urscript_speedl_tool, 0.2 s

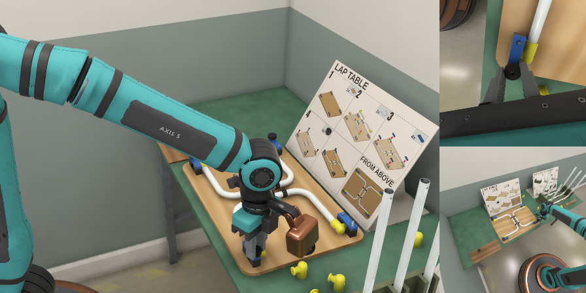R 70 787 815, 0 100 0, 67 0 74, 25. Camera 1546, -1 54 84, 100 1 0

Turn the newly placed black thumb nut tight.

speedl(in_tool([0.000, 0.000, 0.000, -0.03, -0.02, 2.01]), a=5)
rq_move(254)
